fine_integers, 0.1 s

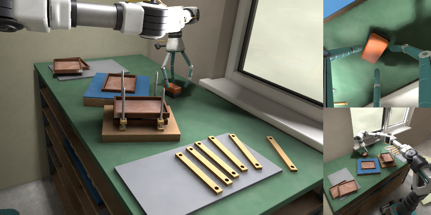R 382 -755 850, -21 -8 -97, 53 -85 -4, 74, tips 0 -47 199, 36 21 200, -36 21 200. Base. Camera -730 -481 1290, 88 -17 -44, -15 -98 8
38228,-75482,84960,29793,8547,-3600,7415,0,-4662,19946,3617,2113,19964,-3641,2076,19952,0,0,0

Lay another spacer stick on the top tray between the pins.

37438,-75334,87968,30254,6818,-3156,5371,0,-3462,19946,2617,1513,19964,-2541,1476,19951,-4,7,-1
